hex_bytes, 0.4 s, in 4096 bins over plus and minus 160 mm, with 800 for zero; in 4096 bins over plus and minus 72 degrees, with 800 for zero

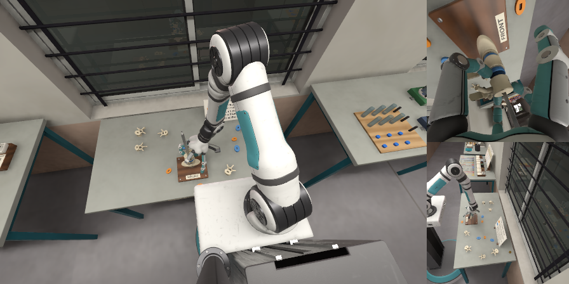R -120 831 365, -50 83 -26, -73 -56 -39, 48, tips 0 -29 131, 93 -30 143, 20 27 136, -20 27 135, -92 -30 144. Base. Camera 981, 0 88 48, 100 0 0

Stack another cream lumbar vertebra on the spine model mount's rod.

7FF64660E8027F880DA7C8007D78298C57C278380C8268167EA8238207257BB770800800800
